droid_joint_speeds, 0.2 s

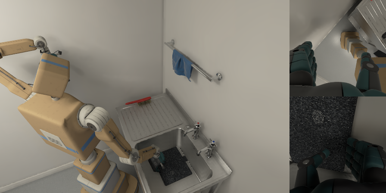R joints -1 20 48 20 -43 -152, 296 -470 650, 11 -11 -99, -75 65 -15, 56, tips 0 -42 180, 43 40 183, 14 40 183, -14 40 183, -43 40 183. L joints 25 132 128 -41 86 -56, 279 341 1447, 0 0 -100, 0 -100 0, 156, tips 0 97 180, 43 -93 183, 14 -93 183, -14 -93 183, -43 -93 183. Torso joints 732. Camera -364 -722 2098, 67 35 -66, 41 -91 -7

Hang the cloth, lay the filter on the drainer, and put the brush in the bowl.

[0.00, 0.00, -0.01, 0.01, 0.00, -0.01, 0.65, 0.000, 0.000, 0.000, 0.000, 0.000, 0.000, 0.000, 0.000, 0.000, 0.000, 0.000, 0.000, 0.000, 0.000, 0.000, -0.01, 0.02, 0.00, 0.01, -0.02, -0.01, 0.00, 0.000, 0.000, 0.000, 0.000, 0.000, 0.000, 0.000, 0.000, 0.000, 0.000, 0.000, 0.000, 0.000, 0.000, 0.000, 0.000]
